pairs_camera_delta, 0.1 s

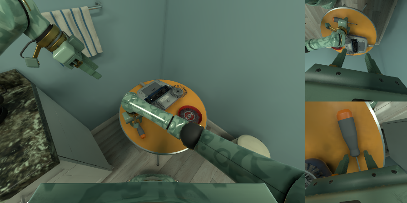R -100 129 624, -1 62 79, -88 37 -30, 46. L -218 -118 388, 40 38 83, -47 -69 54, 56. Base. Head 0 52. Camera 1333, 0 -61 -79

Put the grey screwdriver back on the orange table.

R: position x=+0 y=-7 z=-10 | L: position x=+0 y=+0 z=+0 | base forward=+0 left=+0 turn_left=+0.0
